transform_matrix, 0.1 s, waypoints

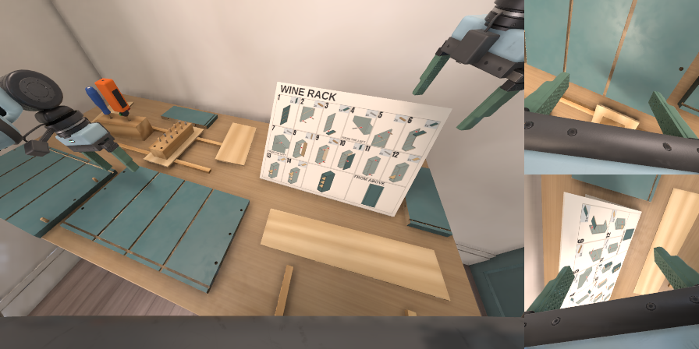R 536 -349 304, 5 -1 -100, -99 -14 -5, 110. L 545 402 116, -6 -25 -97, 26 93 -26, 110. Base. Head 0 50. Camera 213 0 475, 64 0 -77, 0 -100 0
right matrix: 0.143 -0.988 0.050 0.536 -0.989 -0.144 -0.014 -0.349 0.021 -0.047 -0.999 0.304; gripper: 0.110
left matrix: -0.964 0.260 -0.061 0.545 0.267 0.931 -0.251 0.402 -0.008 -0.258 -0.966 0.116; gripper: 0.110
base: 0.000 0.000 0.000
head: 0.001 0.873

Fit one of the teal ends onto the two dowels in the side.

right matrix: 0.716 -0.698 0.025 0.572 -0.698 -0.716 -0.007 -0.449 0.023 -0.012 -1.000 0.304
left matrix: -0.964 0.257 -0.068 0.545 0.266 0.931 -0.250 0.402 -0.001 -0.259 -0.966 0.116
head: 0.006 0.875
